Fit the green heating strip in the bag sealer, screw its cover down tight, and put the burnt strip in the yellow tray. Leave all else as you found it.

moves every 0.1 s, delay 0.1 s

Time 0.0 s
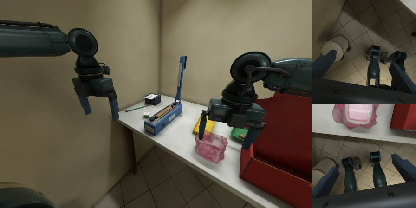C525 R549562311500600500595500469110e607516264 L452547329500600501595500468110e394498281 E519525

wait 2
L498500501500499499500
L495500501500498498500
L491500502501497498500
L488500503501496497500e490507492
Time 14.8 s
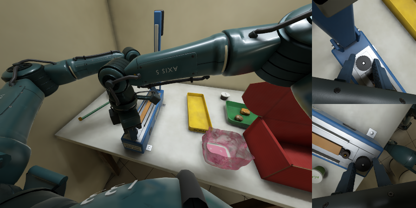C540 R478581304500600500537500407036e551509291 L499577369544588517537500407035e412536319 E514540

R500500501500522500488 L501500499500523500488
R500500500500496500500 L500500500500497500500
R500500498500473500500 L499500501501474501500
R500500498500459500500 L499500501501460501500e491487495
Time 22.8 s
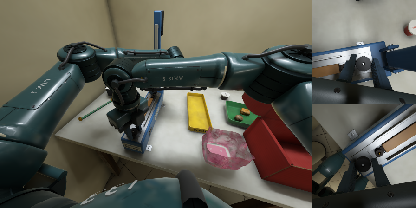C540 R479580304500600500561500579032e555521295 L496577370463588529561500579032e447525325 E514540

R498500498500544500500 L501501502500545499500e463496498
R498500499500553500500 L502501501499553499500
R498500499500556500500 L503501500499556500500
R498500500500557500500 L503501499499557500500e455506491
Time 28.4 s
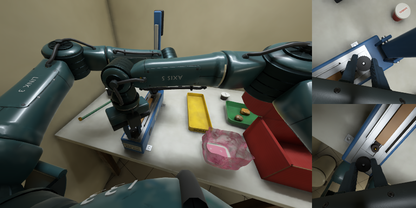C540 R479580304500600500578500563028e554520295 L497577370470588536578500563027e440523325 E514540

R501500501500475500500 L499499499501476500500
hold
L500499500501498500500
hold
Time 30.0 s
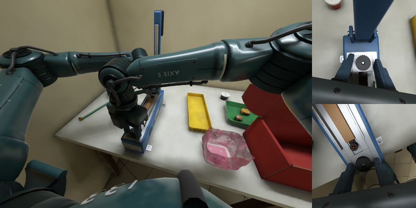C540 R478580304500600500582499443041e552513293 L498577370527588539582500443041e416527320 E514540

R499499501500548501500 L502500499500548500500
R499500501500546501500 L502500498500547500500
R499500502500540500500 L501501498500541500500
R500500501500531500488 L500500498500531500488
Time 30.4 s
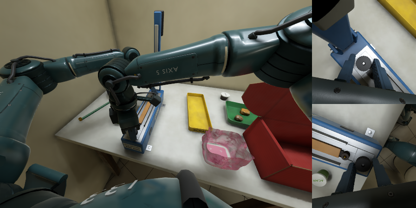C540 R478581304500600500535500406035e551509291 L499577369544588516535499406035e412533319 E514540

R500500500500507500500 L500500499501507500500e502498501
R501500499500482500500 L500500500501483501500
R501500498500464500500e503506503 L500500501501465501500
R501500498500456500495 L499500502500457500495
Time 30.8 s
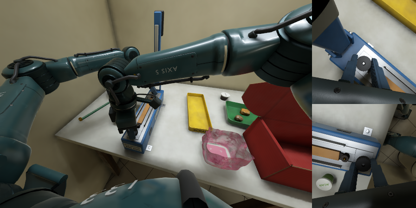C540 R478581304500600500528500404028e551509291 L499577369545588513528500404027e413534319 E514540

R502500498500453500500 L499500501500453500500
R502500499500452500500 L498500501500451500500
R502500499500450499500 L498500501500450500500e519483505
R502500499500447499500 L498500501500447500500
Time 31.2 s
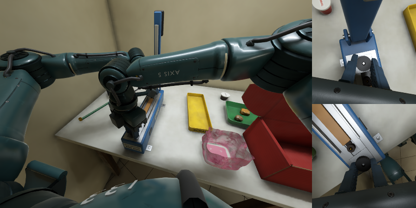C540 R478581304500600500583500444028e552513293 L498577370526588539583500444027e414528319 E514540

R503500500500445500500 L497500500500445500500
R502500500499443500500e504509503 L497500500501444500500e544489510
R502500501500443499500 L497499500501443501500
R502500501500444500500 L497499499501443501500
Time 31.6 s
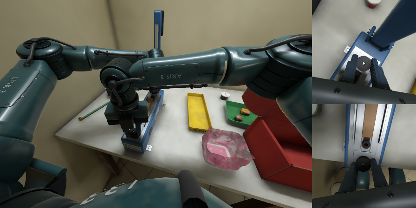C540 R479580303500600500598500520027e554517295 L497577370491588546598500520027e428523323 E514540

R502500501500447500500 L498499499501447500500e545501504
R501500501500456500500 L498499499501457500500
R500500501500474500510 L499499499501475500510
R500500500500501500508 L500499500501501500508
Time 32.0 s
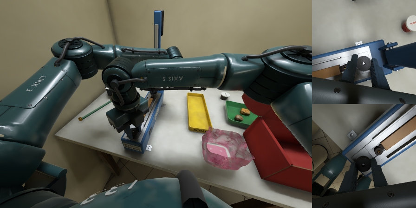C540 R479580304500600500563500578027e555521296 L496577370464588529563500578027e446523325 E514540

R499500499500525500511 L501499501500526500513
R498500499500543500500 L501500502500544500500e464494497
R498500499500553500500 L502501501500553500500
R498500499500556500500e496487496 L503501500499556500500
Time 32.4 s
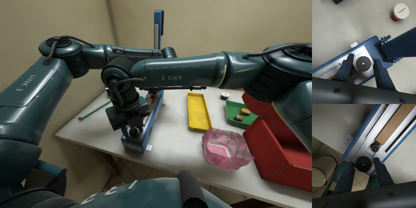C540 R479580304500600500584500555041e555520295 L497577370474588539584500554041e440522324 E514540

R498500499500557500500 L504500500499557499500
R498500500500557500500 L503500500499556499500e456509490
R498500501500556500500 L502500499500555500500
R498500501500553500500 L502500498500553500500
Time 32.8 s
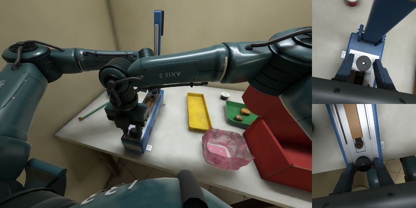C540 R478580304500600500594500466041e553515294 L498577370516588544594500467041e421524321 E514540

R499500501500550500494 L502501499500550500494
R499500501500548500500 L502501499500548500500
R499499501500547500500 L501501498500548500500e497512500
R499500501500543500500 L501500498500544500500
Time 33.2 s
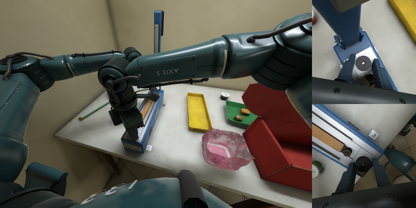C540 R478580304500600500548500412035e551511292 L499577369541588523549500413035e412531319 E514540

R499500501500537500488e497489495 L501499499500537500488
R500500501500517500500 L501500499500517500500
R501500499500491500500 L500500500501492500500
R501500498500470500500 L500500501501471501500
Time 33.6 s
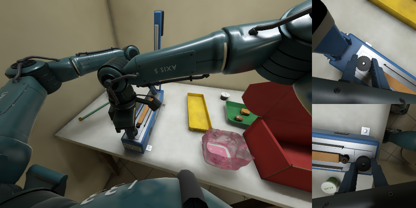C540 R477581305500600500513500401028e550507290 L499577369547588506513499401027e414534320 E514540

R502500498500459500495 L499500502500459501495
R502500498500454500500 L499500501500454500500
R502500499500452500500 L498500501500453500500e507482500
R502500499500452500500 L498500501500453500500
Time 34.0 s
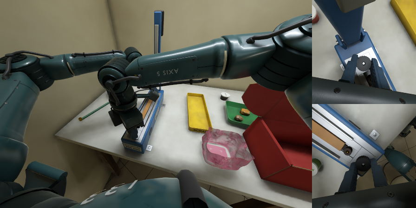C540 R478580304500600500559500419028e552511292 L499577370538588528559500420027e412530319 E514540

R503500500500450500500e504508503 L498500501500450500500
R503500500500446500500 L498500500500446501500
R503500501500444500500 L497500500500444501500e542487510
R502500501500444500500 L497499500500444500500
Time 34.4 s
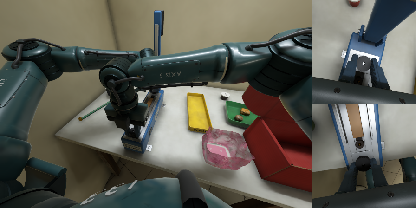C540 R479580303500600500599500489028e553515294 L498577370505588547599500489027e422523321 E514540

R502500502500443500500 L497499499500443500500
R502500502500444500500 L497499499501444500500e548498505
R501500502500452500500 L498499499501452501500
R501500502501463500510 L499499499501463501510
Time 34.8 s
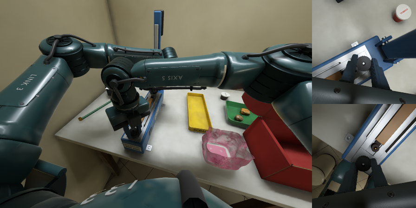C540 R479580304500600500582500557028e555520295 L497577370473589538582500557027e441521324 E514540

R500500501501487500507 L500499500501488500508
R499500500500513500513 L501500500500514500511
R498500500500536500500 L500500501500536500500
R498500500500550500500e497488497 L502500501499550499500e458495496
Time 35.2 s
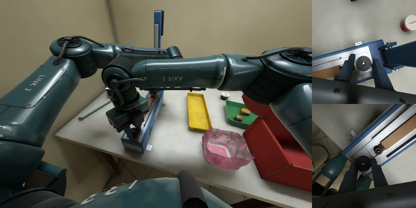C540 R479580304500600500572500569029e555522296 L497577370467588534573500569041e446522324 E514540

R498500499500556500500 L503500501499556499500
R498500499501556500500 L503501500500556500500
R498500499500556500500 L503501500500556500500e455508491
R497500500500556500500 L502501499499556500500
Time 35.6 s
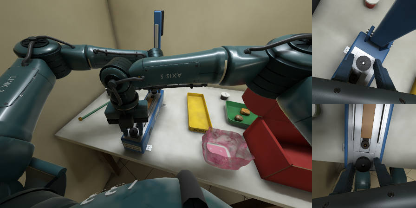C540 R479580304500600500600500497041e554517294 L498577370501588547600500496041e428522322 E514540

R498500501500554500500 L502500499499553500500
R498500500500550500500 L502501499500550500500
R499499501500548500494 L502500499500548500494e484513495
R499500501500547500500e496488495 L502500498500547500500
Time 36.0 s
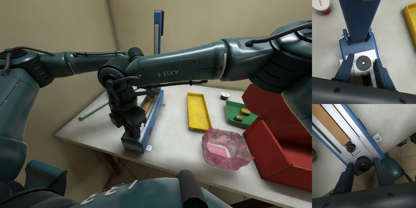C540 R478580304501600500570500429041e552513293 L498577370533588533570500429041e413527319 E514540

R499500502500546501500 L501500499500546500500e501518503
R500500501500541500500 L501500498500541500500
R500500501500533500500 L501501498500534500500
R500500500500519500500 L501500499500520500500
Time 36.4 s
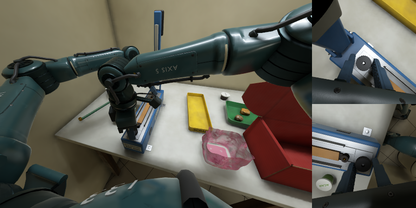C540 R478580304500600500521499402035e551508291 L499577369546588510522500402035e413534319 E514540

R500500500
hold
L499500500501500500500
hold
